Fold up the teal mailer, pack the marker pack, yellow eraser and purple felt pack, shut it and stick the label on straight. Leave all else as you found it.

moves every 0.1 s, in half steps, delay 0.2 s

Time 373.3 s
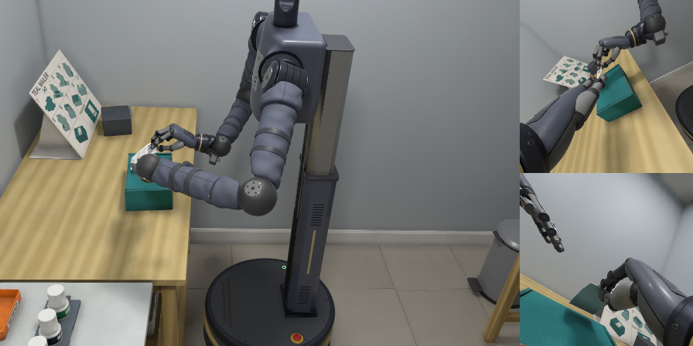C533 R423729634410542487458409494000t515539623i524550625m506550624r490543556l478542551e499719719 L431733580494597522525522406029t556396575i527357597m504347602r483355597l461379588e506685510

R507530500497498501500 L445524538
R512528501m499493495 L452522535
R515526503 L466516525
R516524501 L481508514
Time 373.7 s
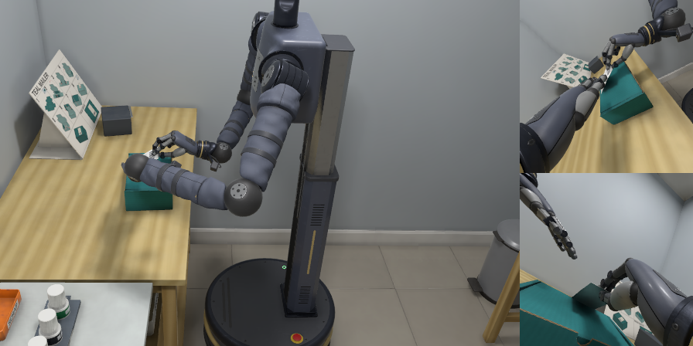C533 R424736634410542485458409496000t515539623i524550625m506550624r490543556l478542551e499719718 L421737587495597522524522406029t556396575i527357597m504347602r483355597l461379588e498691517

R514524500
R512524501
R509522501 L502500501
R506514502 L500508514e496500502
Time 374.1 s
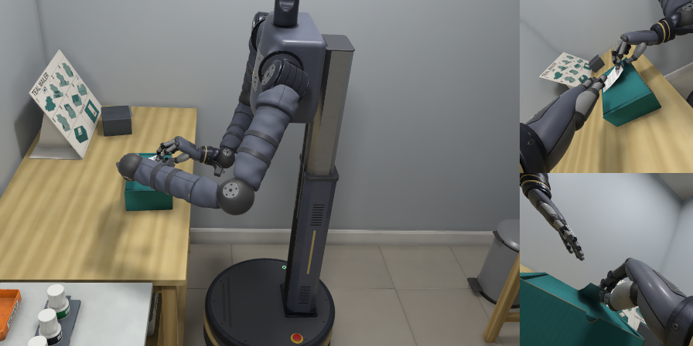C533 R427741634410542485458409496000t515539623i524550625m506550623r490543556l478542551e501720718 L417739589495597522524522406029t556396575i527357597m504347602r483355597l461379588e493694521

L499518531
L495530550
L493538568
L494542573
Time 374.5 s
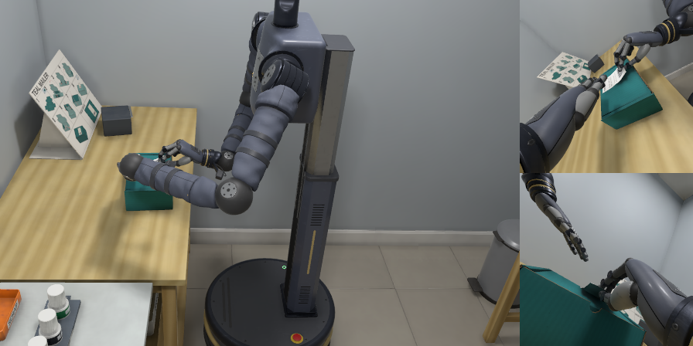C533 R428743635410542485458409496000t515539623i524550625m506550623r490543556l478542551e502720717 L417742593495597522525522406029t556396575i527357597m504347602r483355597l461379588e492694522

L496540567
L499536548
L498532528
L499532512
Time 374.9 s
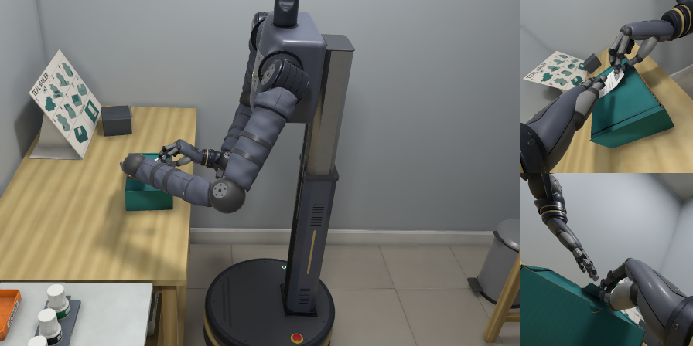C533 R428743635410542485458409496000t516539623i524550625m506550623r490543556l478542551e502720717 L415750608495597522525522406029t556396575i527357597m504347602r483355597l461379588e488701531

L501532503
L502530501
L503526499
L501516498
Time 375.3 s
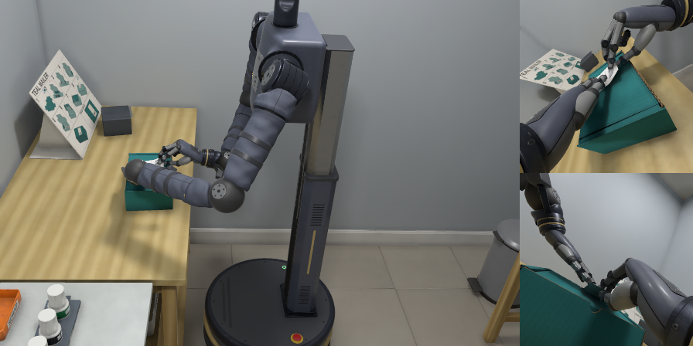C533 R428743635410542485458409496000t515539623i524550625m506550623r490543556l478542551e502720717 L415758610495597522525522406029t556396575i527357597m504347602r483355597l461379588e487704535

L501510498
hold
Lm500503504r500501502
Lm500504505
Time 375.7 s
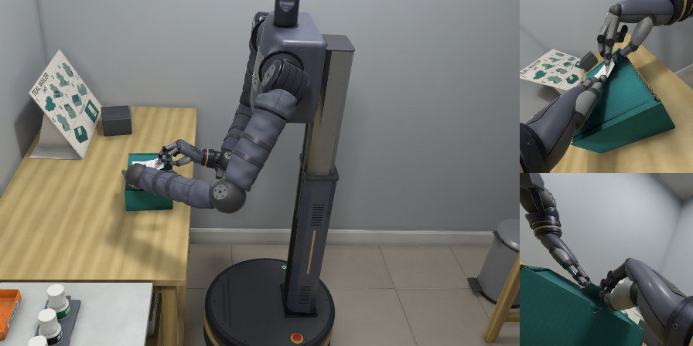C533 R428743635410542485458409496000t515539623i524550625m506550623r490543556l478542551e502720717 L415760610494597523524524406031t556396575i527356596m504344599r483354596l461379588e488705536

Li500502502r500502502
Rt501509497i498496498m500495497 Lr499501501
R500498500t500503499i499498499m500498499 Lm501505506
R499494502t500499500i500501500m500501500e493498503 Lr500502502
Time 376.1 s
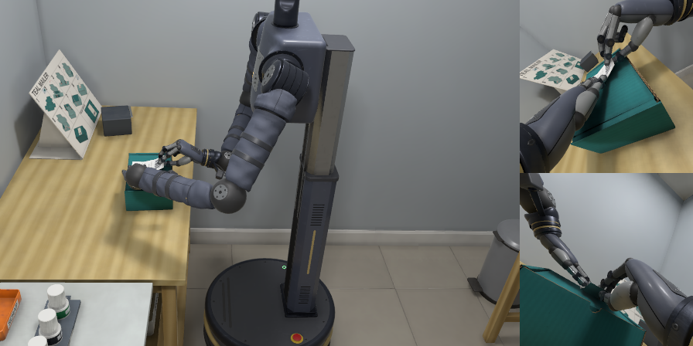C533 R428743635410542485458409496000t515539623i524550625m506550623r490543556l478542551e502720717 L415760610493597523524524406031t556396575i527356596m504345600r483354597l461379588e488705536

R497494501t500498500i501502500m500502500e493498503 Lm501506506r500502502
R498492499t500497500i501504500m500504500e496500502 Li500502502
R500492500t500496500i500505500m500505500 Lm500506506
R500492500t500491500i500511500m500509501r500500503l501498503 L501506498i500502502m500506507r500502502
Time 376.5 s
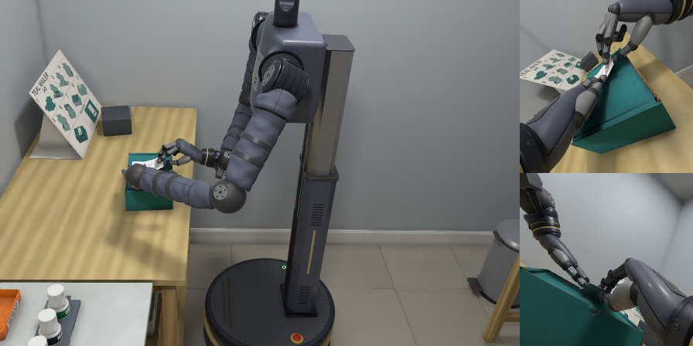C533 R428743635410542485458409495000t515537624i524551625m506552623r490543556l478542551e501720717 L415760610493597523524524406030t556396575i527356596m505345600r482355597l461379588e488705537

Rt500491500m500508502r500499504l500499503 Li499502503
Rt500492500m500507502r500498507l501498505 Lm500506507
Rt500495500l500499503
Ri500501501r500500503l500500502 Li500501501m500506507
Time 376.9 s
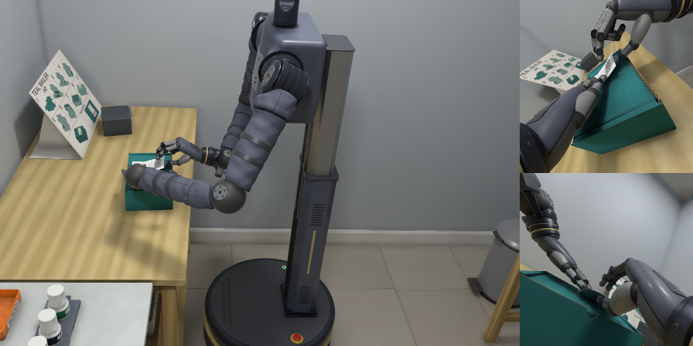C533 R428741635410542485458409496019t515527624i524562625m506561624r490542559l478541554e501720718 L415759611493597524524525406030t556396575i527357597m505346601r483355598l461379588e488705537

Rt499500500r500500502l500500502
Rr500500502 Lr499501501
Rt499502500
Rt500503500r500500502l501500501
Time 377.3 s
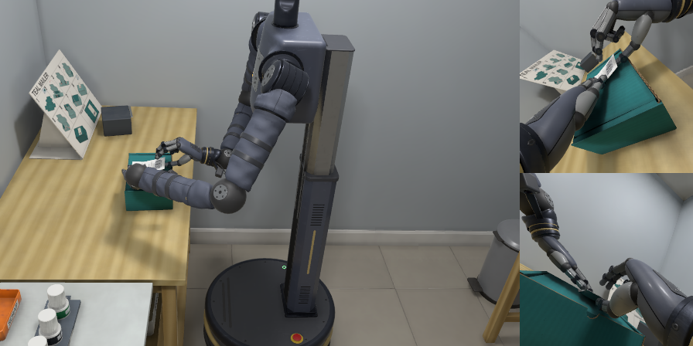C533 R428741635410542485458409496025t515524624i524563626m506563625r490541564l478540557e501720718 L415759611493597524524525406030t556396575i527357598m504346601r483356598l461379588e488705537

R506496502r500499501l501500501 Li500500501
R512494503t500503500
R519494503l500500501
R525494502t500503500 Li500503503m498506506r500501502
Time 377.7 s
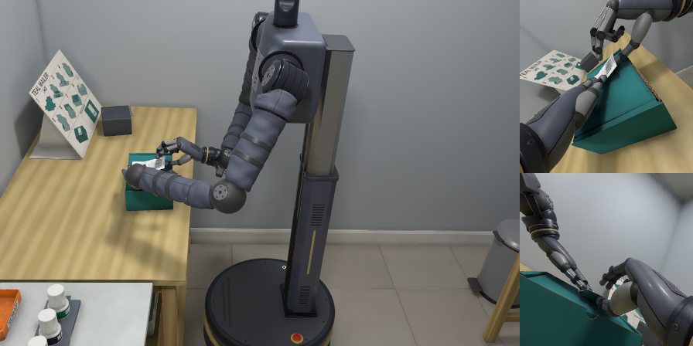C533 R428741635410542485458409496023t515526624i524563626m506563625r490540566l479540559e501720718 L415759611493597524524525406030t556396575i527357597m505346601r482356598l461379588e488705536

R528496502 Ll500501501
R529498503 Lr500501501l499498497
R531500504t500502500 Li499500500m495507507r500499499
R535502505t500502500 Li499499499m494507507r500499499
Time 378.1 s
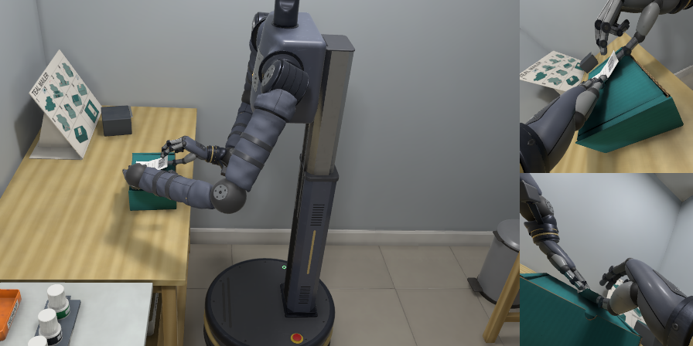C533 R433740635410542485458409496020t515528625i524563626m506563625r490540566l478540559e504719719 L416759611493597524523525406029t556396575i527358598m508346601r482356599l461380589e488705536

R543500507 Li499499498
R549502506e521496512 Li499499498m494507508
R546506507502500494500e521496512 Lm494508508
R539512510503502485500e525494512 Li500500501m494508508
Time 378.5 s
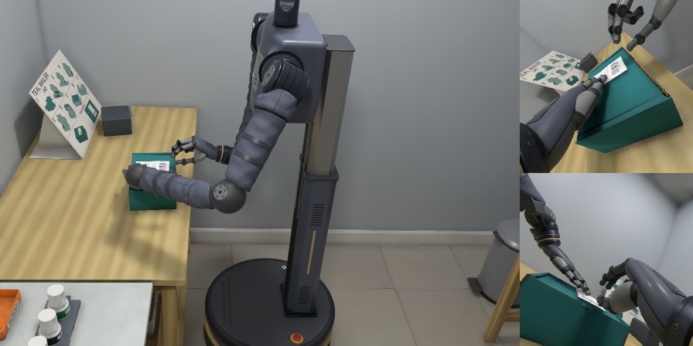C533 R442740637410542485458409495018t515530625i524563626m506563625r490540566l478540559e508719721 L416760611494597524523525406030t556396575i527356597m506346601r482355598l460379588e488705537

R525520510506502477500 Lm494508509
R512524508507500476500 Lm494508509
R502516504504500483500 Li501500499r500499499
Li501499498m495508508r501500500
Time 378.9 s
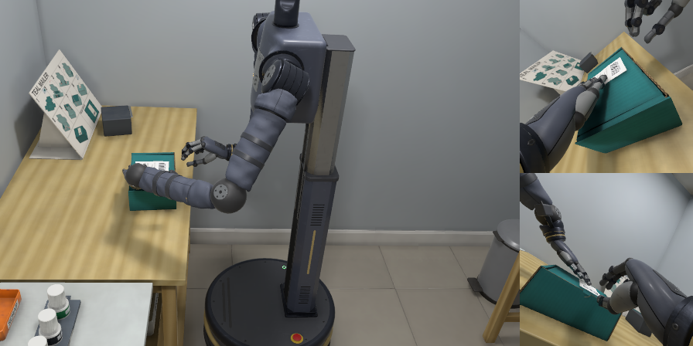C533 R450743639416553487448415493018t515530625i524563626m506563625r490540566l478540559e513718724 L416759611493597524523524406030t556396575i526356597m504346601r482355598l460379588e488705537

Lr500500499
Li500499499r500499499
Lm495508508r500501500
Li500499498r500501501
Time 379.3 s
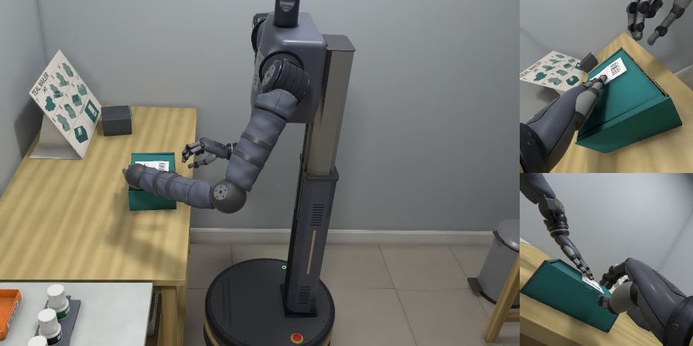C533 R450745639419557488443418492018t515530625i524563626m506563625r490540566l478540559e515717725 L416759611493597524523525406030t556396575i527357598m504346602r482355597l460379588e488705537

Li500498496r500501501
hold
Li500499499m495509508
Li500499499l500501501
Li501498497m496509509l500498497
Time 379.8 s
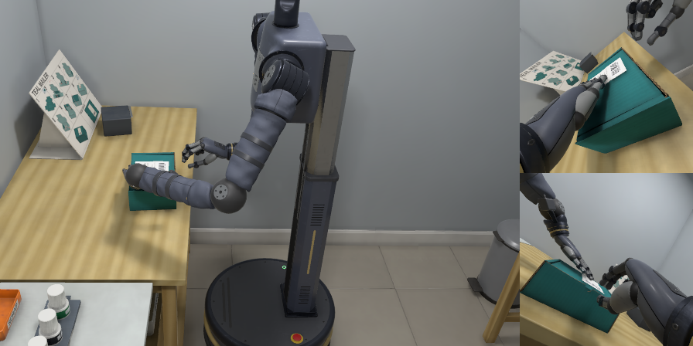C533 R450745639419557488444418492018t515530625i524563626m506563625r490540566l478540559e515717725 L416759611493597524523525406030t556396575i526357597m504346601r482355597l460379588e488705537

Lm496509510
R498502499 Lm496509509
R496502499
Li500498498m496509509
hold
Li500498497
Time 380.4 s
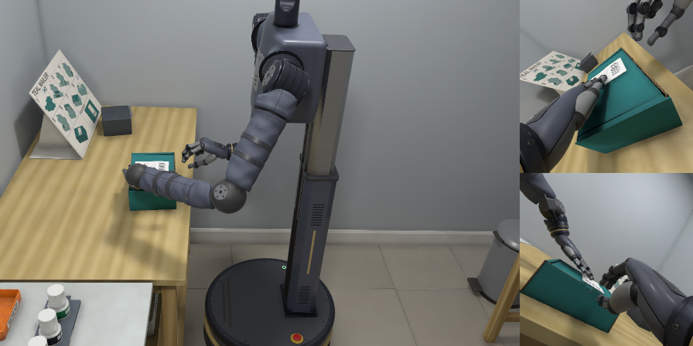C533 R450745639419557488444418492018t515530625i524563626m506563625r490540566l478540559e514717725 L416759611493597524523525406030t556396575i527357598m504347602r482355597l461379588e488705537

hold
R497510501 Li500501500
R494524501 Li500502502m497509509
R492536502500498500500
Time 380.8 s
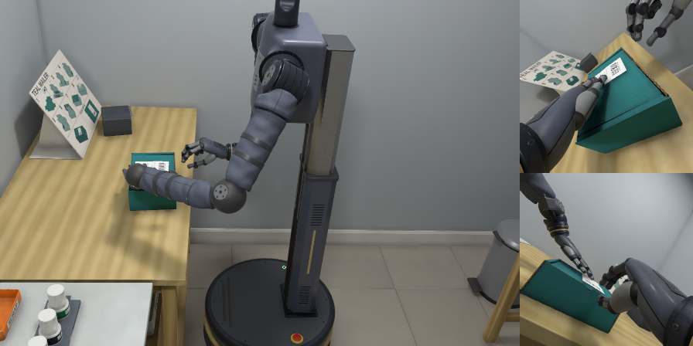C533 R450745639419557488444418492018t515530625i524563626m506563625r490540566l478540559e514717725 L416759611493597524523525406031t556396575i527355595m504346602r482355597l461379588e488705537

R490546500
R487546501
R484534502 Lm497509510
R481520499
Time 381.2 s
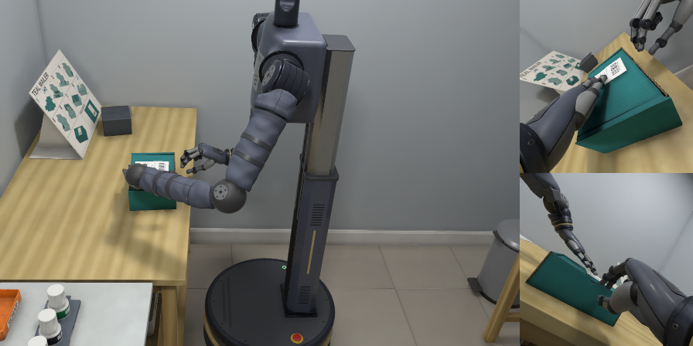C533 R449752639419557487444418492018t515530625i524563626m506563625r490540566l478540559e513718723 L416759611493597524523525406030t556396575i527357597m504346602r482355597l461379588e488705537

R481508497
R483502496 L507508497m496508508
L519508501m496509509
L532510502
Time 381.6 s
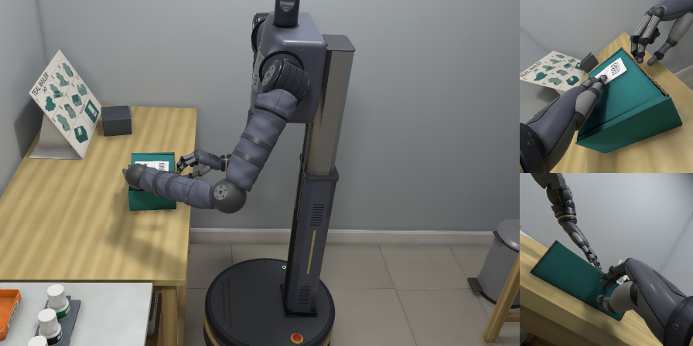C533 R445757639419557487444418492018t515530625i524563626m506563625r490540566l478540559e512719721 L416759611493597524523525406030t556396575i527357597m504346602r482355597l461379588e488705537

Ri500501500m500501501 L541510504m500508508
Rm500502501 L545510504m502509509
L544510506m504508508
L544510506m506509509
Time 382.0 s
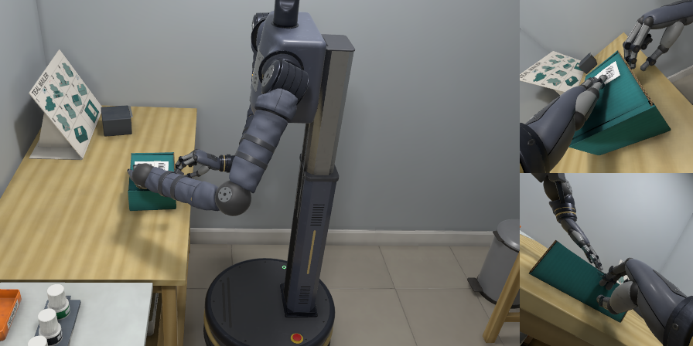C533 R444757639419557487444418492018t515530625i524563626m506563625r490540566l478540559e511719720 L421759611493597524525525406030t556396575i527357597m496347602r482355597l461379588e492705534

L544510506m508509509
Rm500502501 L547510505494502498500i500500501m509508508
L547510505m510508509
Rm500503501 L544510506495502497500m509509509
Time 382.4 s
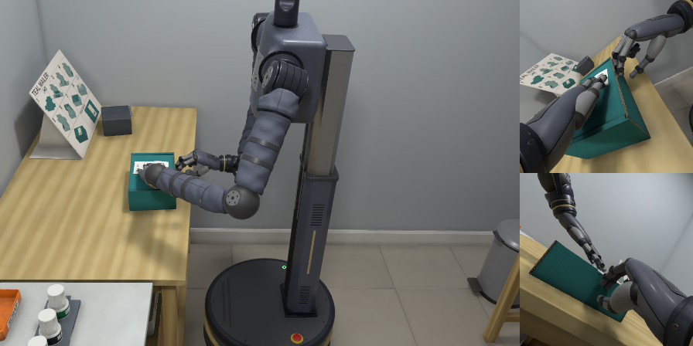C533 R444757639419557487444418492018t515530625i524563626m506563625r490540566l478540559e511719720 L429759613493597524526525407029t556396575i527356596m495347601r482355597l461379588e498706531

L541510504m509508508
L531508504m510509509l500501501
L519508501m510510509l499498497
hold
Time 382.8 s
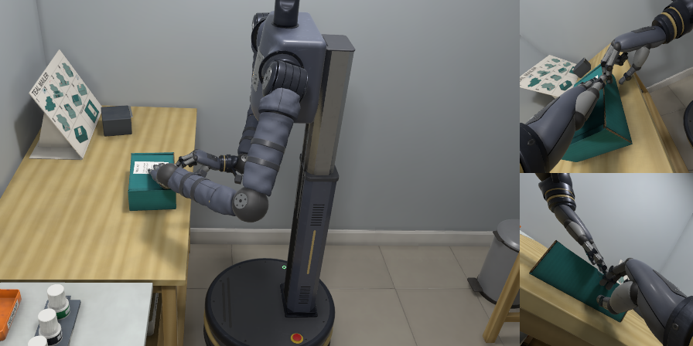C533 R444757639419557487444418492018t515530625i524563626m506563626r490540566l478540559e511719720 L437760614493597524526525407029t556396575i527356597m502347602r482355597l461379588e503705529

Rm501503500 L506508499m506509509
Lm505510509
R506498502t500493500i500508500m501511500e496498507 L506498499
R523496506t500484500i500515500m500519500 L506482499m504509509
R527486521502498497500t500477499i499524499m500526499 L504464491m502508509
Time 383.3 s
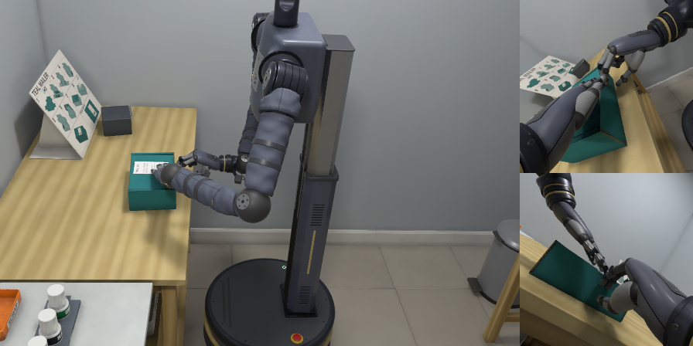C533 R444757639419557487444418492018t515530625i524563626m507563625r490540566l478540559e511719720 L439760615493597524526525407029t556396575i527356597m506348603r482355597l460379588e504705528

R519474547502496494500t500473500i500526500m499525500 L501448477m502505505
R503464570500494493500t500476500i500523500m499524500 L499440456m497495496
R489458584501492491500t500482499i500515499m500517500 L497442433m495493493l500498497
R479456588502490489500t500488498i499507499e479430599 L498446417m494492492
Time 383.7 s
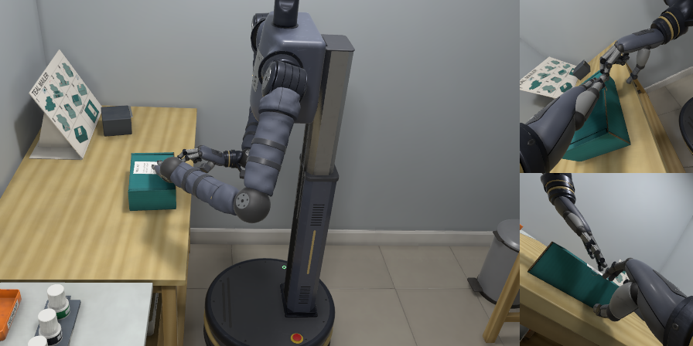C533 R448754644420559487442419490065t515508625i524587626m507590625r490540566l478540559e513716727 L440753612494597522526523406025t556396575i527356597m510356612r482355597l460379588e504702525

R474456589501488488500i500506499m500503500e472416599 L497446411m497495494
R468456587496486485500e469404595 L499448412
R460458581491480482500e464390589 L498450417
R454462575488476482500 L499456430
